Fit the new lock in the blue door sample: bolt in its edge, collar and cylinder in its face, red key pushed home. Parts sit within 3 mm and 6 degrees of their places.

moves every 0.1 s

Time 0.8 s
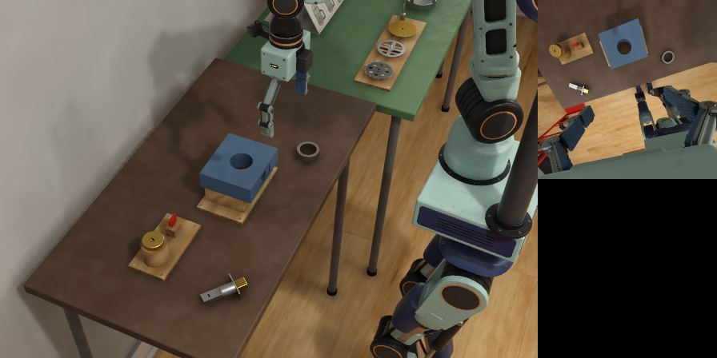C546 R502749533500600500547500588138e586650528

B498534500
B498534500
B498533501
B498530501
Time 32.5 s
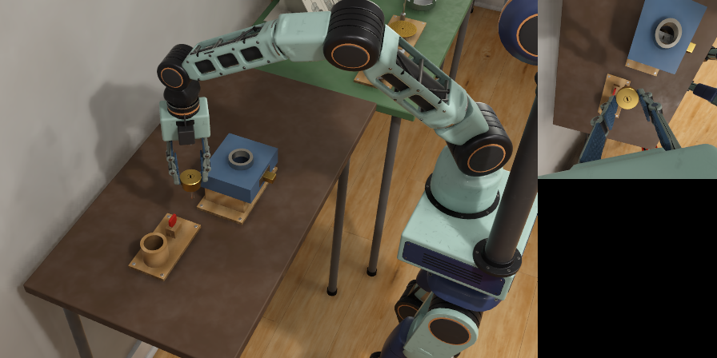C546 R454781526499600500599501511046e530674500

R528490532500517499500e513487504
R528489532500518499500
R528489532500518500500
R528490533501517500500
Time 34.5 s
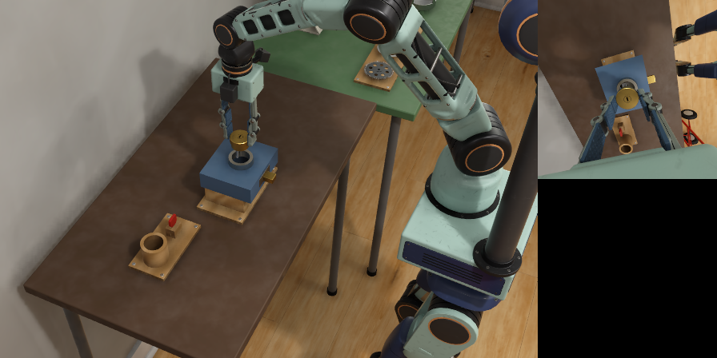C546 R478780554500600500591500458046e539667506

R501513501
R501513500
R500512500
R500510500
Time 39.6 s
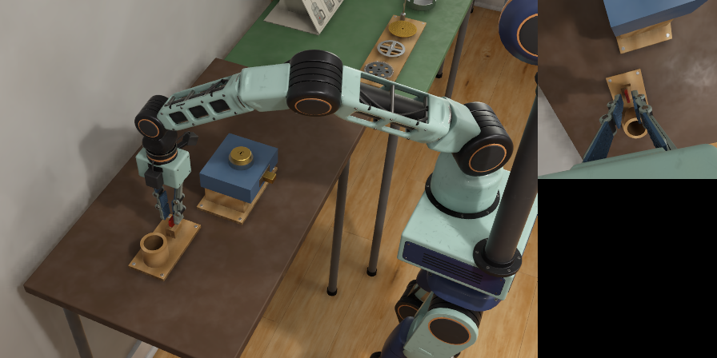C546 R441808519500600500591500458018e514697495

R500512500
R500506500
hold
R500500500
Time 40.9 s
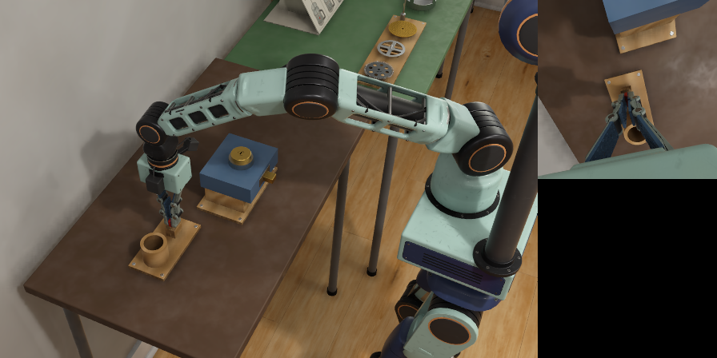C546 R441812519500600500591500458005e513698495

R500487500
R501479500
R502473500
R506466505
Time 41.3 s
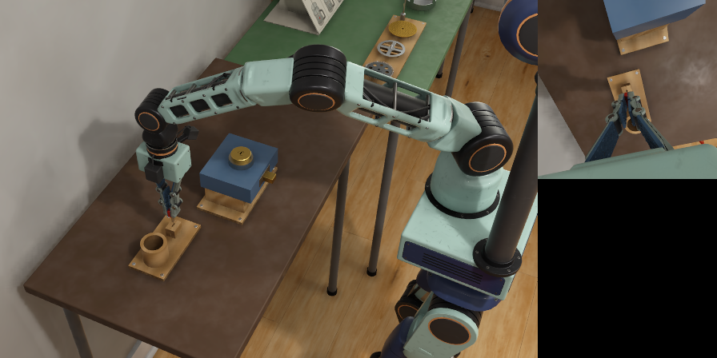C546 R441802519500600500591500458005e516694495

R511464511e514478500
R521469520
R529477526
R533481531
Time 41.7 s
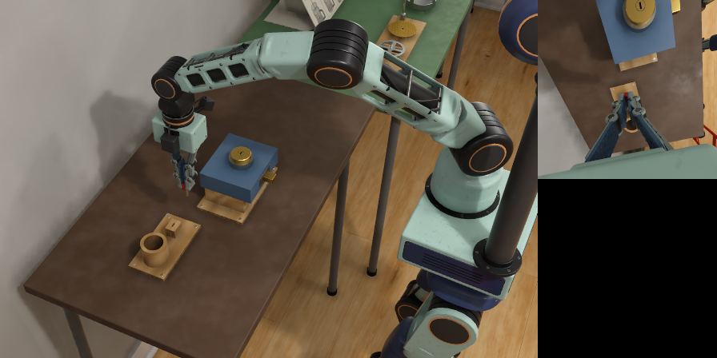C546 R451789529500600500591500458005e523682496

R533482531
R534482532
R534482531
R534483531
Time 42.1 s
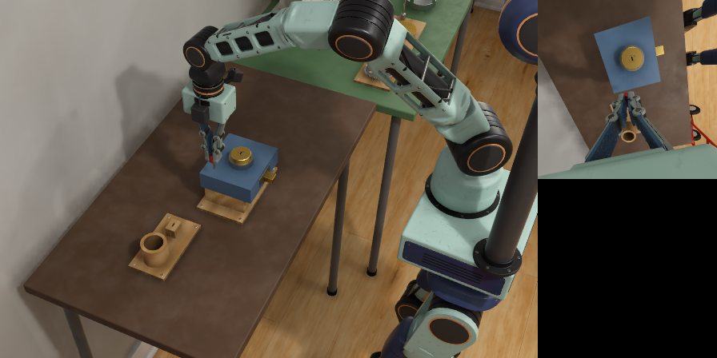C546 R466781542500600500591500458005e532672502

R533484531
R529491528
R525498524
R515506514
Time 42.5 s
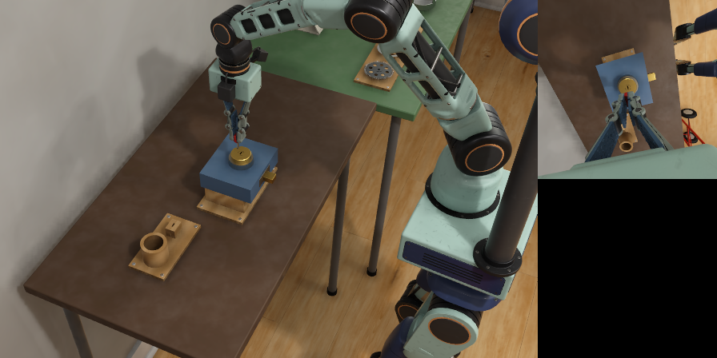C546 R478778554500600500591500458005e539666507

R506510505
R501508500
hold
R500500500
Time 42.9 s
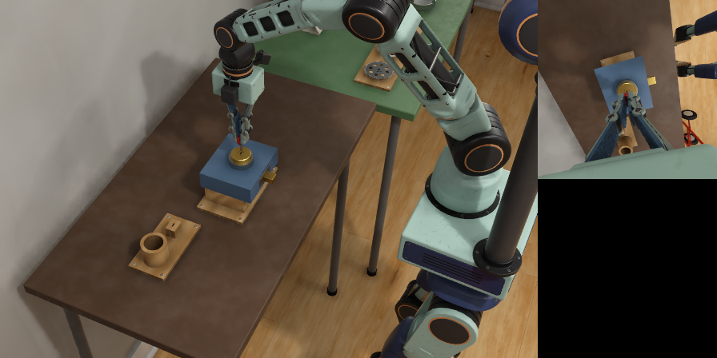C546 R479781554500600500591500458005e539667507

hold
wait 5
R500501500
R500503500
R499505500
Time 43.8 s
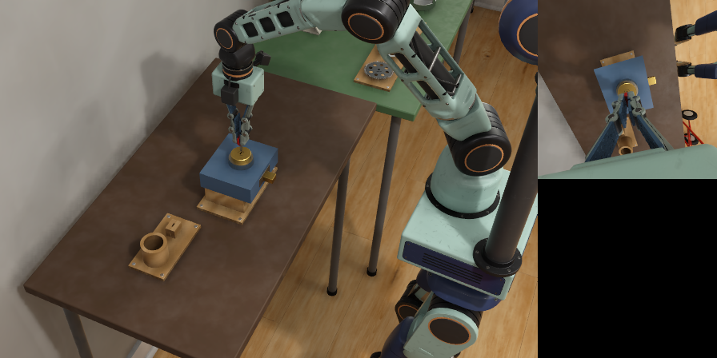C546 R479782554500600500591500458005e538667507

R499505500
R500505500
R501505500
R500505500
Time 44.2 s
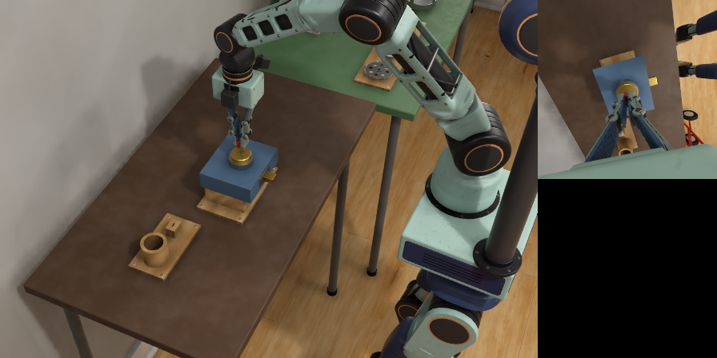C546 R479784554500600500591500458005e537668508

R500505500
R500505500
R500505500
R500505500
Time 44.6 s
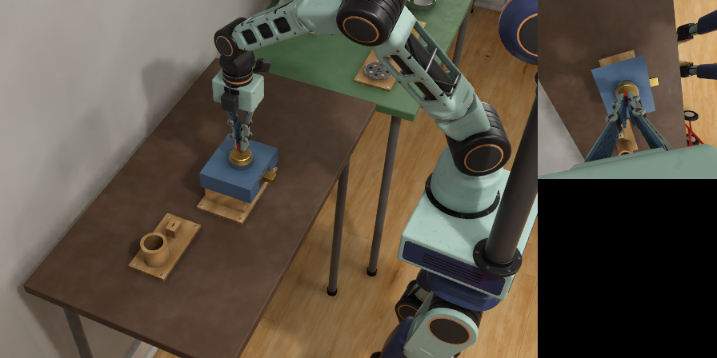C546 R479786554500600500591500458005e536668508

R500505500
R500505500
R500506500
R500506500
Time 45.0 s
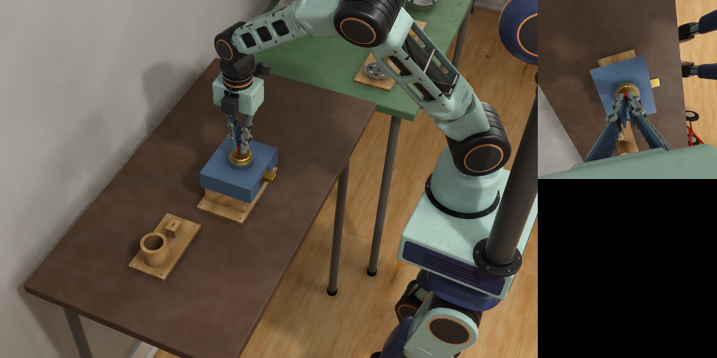C546 R479789554500600500591500458005e535669508

R500505500
R500504500
hold
hold
R499501500
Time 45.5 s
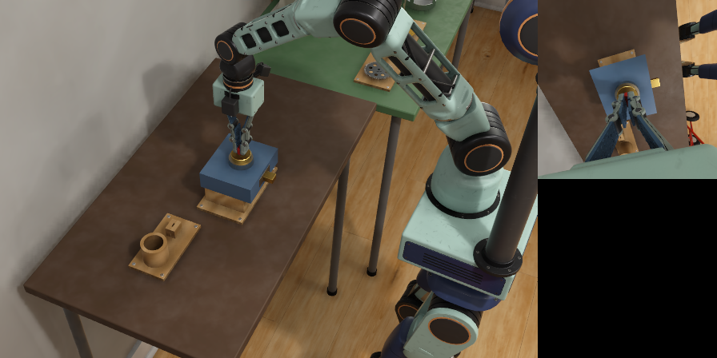C546 R479789554500600500591500458005e535670508

hold
hold
hold
R500500500
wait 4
R500500500500500500511
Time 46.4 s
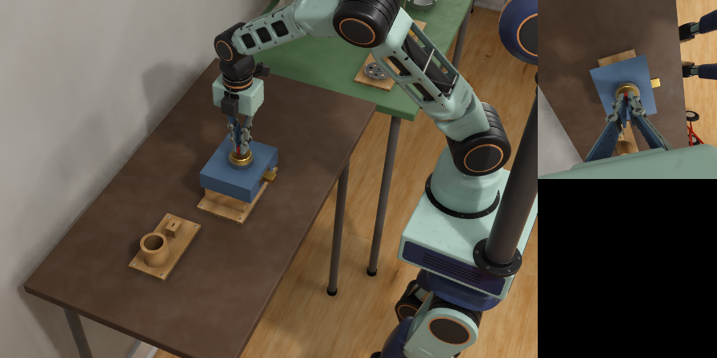C546 R479789554500600500591500458005e535670508

hold
hold
hold
R500498500
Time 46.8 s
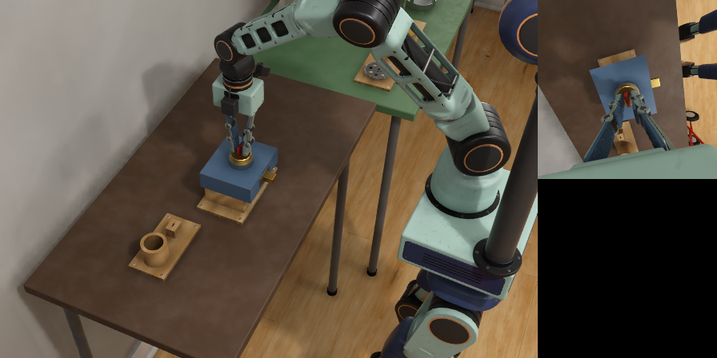C546 R479789554500600500591500458017e535670508

R500494500
R500483499500500500512
R501469499
R501459500500500500534
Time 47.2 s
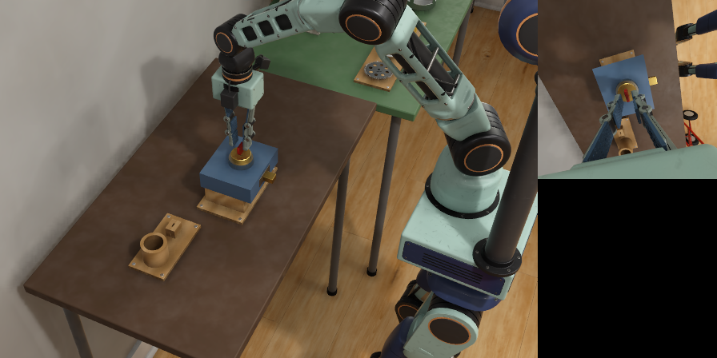C546 R479781554500600500591500458027e539667507

R501457501
R500464500500500500520
R499475500
R500487500
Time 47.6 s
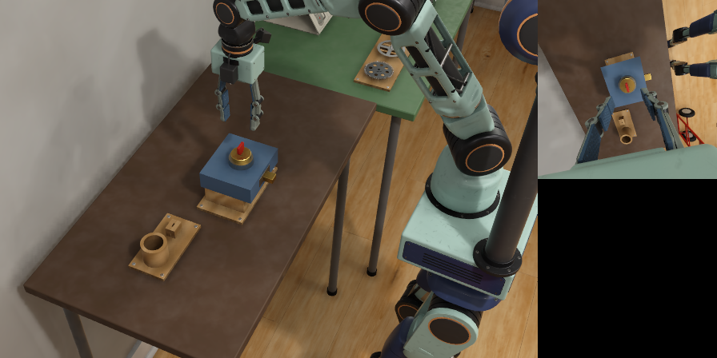C546 R479766554500600500591501458060e545662507

R500496500
hold
hold
hold
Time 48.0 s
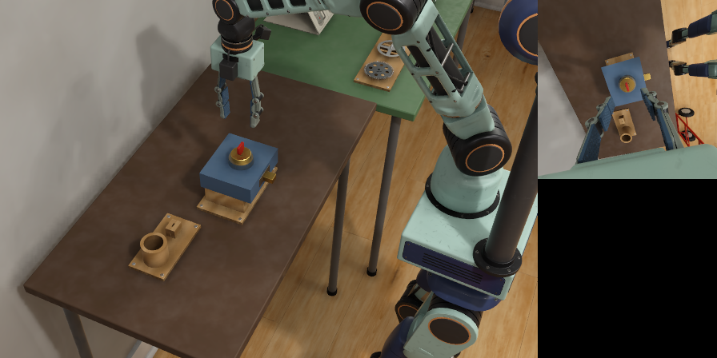C546 R479765554500600500591500458060e546662507

hold
hold
hold
hold
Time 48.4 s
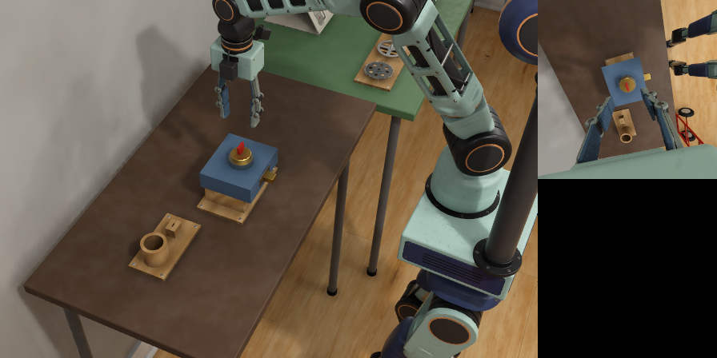C546 R479765554500600500591500458060e546662507

done
